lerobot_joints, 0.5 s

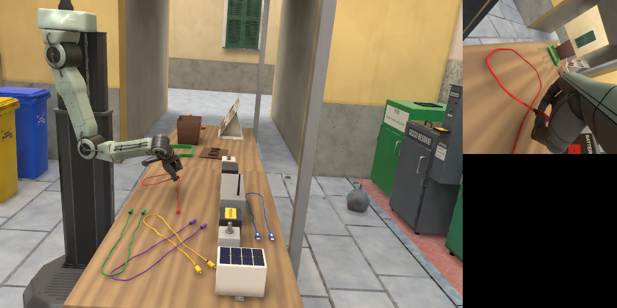R joints -72 12 94 48 -102 -112, 70 491 48, -14 38 -91, -98 -16 8, 0, tips 21 42 128, 25 69 131, 8 55 75, -14 51 67. Torso joints 690. Base. Camera 1723 696 697, -96 3 -29, 1 100 7
{"j1.pos": -72.3, "j2.pos": 12.4, "j3.pos": 94.2, "j4.pos": 48.3, "j5.pos": -102.0, "j6.pos": -111.7, "grip.pos": 0, "thumb_x.pos": 21.2, "thumb_y.pos": 42.2, "thumb_z.pos": 128.0, "index_x.pos": 24.7, "index_y.pos": 68.8, "index_z.pos": 131.5, "middle_x.pos": 8.0, "middle_y.pos": 54.5, "middle_z.pos": 75.5, "ring_x.pos": -13.6, "ring_y.pos": 51.4, "ring_z.pos": 67.0, "t1.pos": 689.9, "forward.pos": 0.0, "left.pos": 0.0, "turn_left.pos": 0.0}

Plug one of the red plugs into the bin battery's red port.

{"j1.pos": -78.7, "j2.pos": 27.4, "j3.pos": 66.2, "j4.pos": 47.2, "j5.pos": -99.5, "j6.pos": -127.3, "grip.pos": 0, "thumb_x.pos": 25.6, "thumb_y.pos": 62.5, "thumb_z.pos": 116.4, "index_x.pos": 28.9, "index_y.pos": 46.7, "index_z.pos": 115.6, "middle_x.pos": 8.0, "middle_y.pos": 54.5, "middle_z.pos": 75.4, "ring_x.pos": -13.6, "ring_y.pos": 51.3, "ring_z.pos": 67.4, "t1.pos": 689.9, "forward.pos": -0.1, "left.pos": 0.0, "turn_left.pos": 0.0}
